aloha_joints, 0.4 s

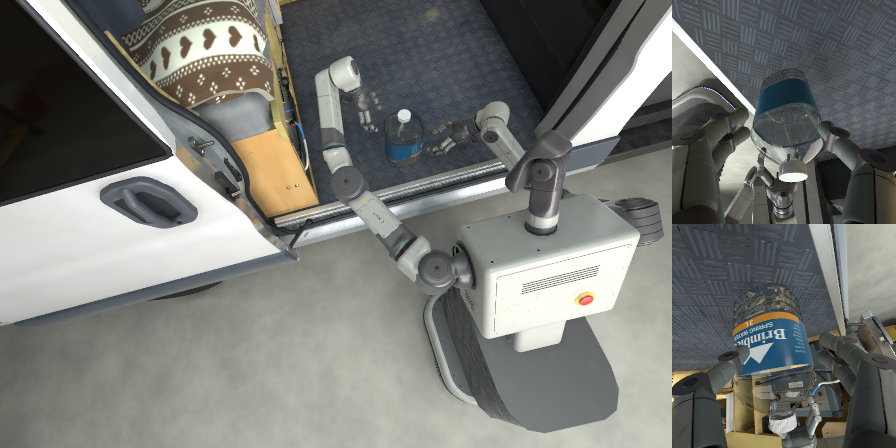R joints 59 4 -32 113 42 -86 -97, 701 63 702, 29 70 -65, -87 47 12, 76, tips 0 -47 146, 12 46 146, -12 46 147. L joints 122 32 -81 40 -76 103 -18, 808 257 791, -14 -34 -93, 87 -48 5, 76, tips 0 47 146, 12 -46 146, -12 -46 147. Torso joints 15. Camera -10 424 1854, 39 6 -92, -22 -96 -15
[2.131, 0.562, -1.406, 0.703, -1.323, 1.795, -0.310, 0.60, 0.000, 0.047, 0.146, 0.012, -0.046, 0.146, -0.012, -0.046, 0.147, 1.026, 0.071, -0.565, 1.967, 0.731, -1.502, -1.697, 0.60, 0.000, -0.047, 0.146, 0.012, 0.046, 0.146, -0.012, 0.046, 0.147, 0.015]

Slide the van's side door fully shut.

[2.170, 0.683, -1.410, 0.987, -1.360, 1.826, -0.261, 0.60, 0.000, 0.046, 0.146, 0.012, -0.046, 0.146, -0.012, -0.046, 0.146, 0.816, 0.086, -0.518, 2.094, 0.825, -1.438, -1.715, 0.61, 0.000, -0.047, 0.145, 0.012, 0.046, 0.146, -0.012, 0.046, 0.147, 0.015]
